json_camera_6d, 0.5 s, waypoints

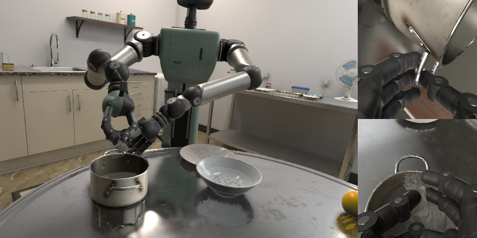R -159 53 648, 16 86 -48, -89 -8 -44, 1, tips 0 -5 142, 23 13 146, 0 14 148, -23 -21 103. L -182 106 784, -72 62 -31, -12 -55 -83, 0, tips 0 10 144, 23 -5 147, 0 -7 147, -23 -2 144. Camera 1148, 8 -96 -26
{"right": {"position": [-0.159, 0.053, 0.648], "rotation": [0.421, -0.501, -0.756, -0.893, -0.081, -0.443], "gripper": 0.001, "thumb": [0.000, -0.005, 0.142], "index": [0.023, 0.013, 0.146], "middle": [0.000, 0.014, 0.148], "ring": [-0.023, -0.021, 0.103]}, "left": {"position": [-0.182, 0.106, 0.784], "rotation": [0.687, 0.559, -0.465, -0.117, -0.546, -0.829], "gripper": 0.000, "thumb": [0.000, 0.010, 0.144], "index": [0.023, -0.005, 0.147], "middle": [0.000, -0.007, 0.147], "ring": [-0.023, -0.002, 0.144]}}

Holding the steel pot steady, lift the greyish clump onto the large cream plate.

{"right": {"position": [-0.171, 0.049, 0.660], "rotation": [0.420, -0.495, -0.761, -0.893, -0.077, -0.443], "gripper": 0.000, "thumb": [0.000, -0.003, 0.142], "index": [0.023, 0.013, 0.146], "middle": [0.000, 0.010, 0.147], "ring": [-0.023, -0.021, 0.104]}, "left": {"position": [-0.182, 0.105, 0.785], "rotation": [0.687, 0.558, -0.465, -0.116, -0.547, -0.829], "gripper": 0.000, "thumb": [0.000, -0.002, 0.139], "index": [0.023, 0.001, 0.144], "middle": [0.000, 0.003, 0.142], "ring": [-0.023, 0.005, 0.142]}}
